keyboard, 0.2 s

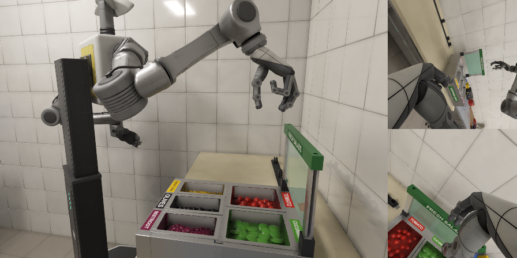R 205 73 649, -8 100 1, 99 8 -9, 45, tips 14 20 134, 26 81 135, 7 81 136, -11 44 71. L -334 275 1165, 3 -24 -97, -90 -43 8, 104, tips 9 10 133, 25 -112 135, 6 -113 135, -11 -113 131. Base. Camera 490, 0 21 98, 100 1 0

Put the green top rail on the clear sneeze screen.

R> a37 r6 w8 q2 j2
